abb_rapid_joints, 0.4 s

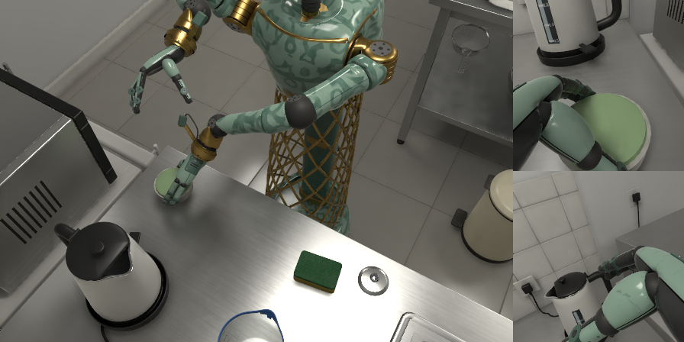R joints 152 37 59 113 69 58 -27, 481 -95 351, 65 60 -47, 69 -72 3, 81, tips 13 -10 103, 18 89 104, 3 90 105. L joints 92 -16 59 67 46 52 -33, 479 -152 21, 21 -55 -81, -94 -35 0, 81, tips 12 13 102, 17 -93 102, 3 -91 105. Torso joints 726. Camera 878 400 988, -46 -33 -82, -53 85 -5
T_ROB_R: MoveAbsJ [152.3,37.2,59.2,113.3,69.0,58.3,-27.4], vmax, fine, tool0;
T_ROB_R: g_MoveTo 80.6;
T_ROB_R: Set_thumb [12.6,-10.3,103.3];
T_ROB_R: Set_index [17.8,89.0,104.3];
T_ROB_R: Set_middle [3.4,89.6,105.3];
T_ROB_L: MoveAbsJ [92.3,-16.0,59.3,67.5,45.9,51.8,-33.3], vmax, fine, tool0;
T_ROB_L: g_MoveTo 80.6;
T_ROB_L: Set_thumb [11.9,12.6,101.7];
T_ROB_L: Set_index [17.4,-92.8,101.7];
T_ROB_L: Set_middle [2.9,-91.0,104.8];
Set_torso [726.1];

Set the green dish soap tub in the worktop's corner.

T_ROB_R: MoveAbsJ [152.3,37.2,59.1,113.2,69.0,58.2,-27.4], vmax, fine, tool0;
T_ROB_L: MoveAbsJ [92.2,-16.0,59.3,67.6,45.8,51.9,-33.2], vmax, fine, tool0;
T_ROB_L: Set_thumb [12.1,15.4,100.2];
T_ROB_L: Set_index [17.6,-95.2,100.0];
T_ROB_L: Set_middle [3.1,-93.2,103.4];
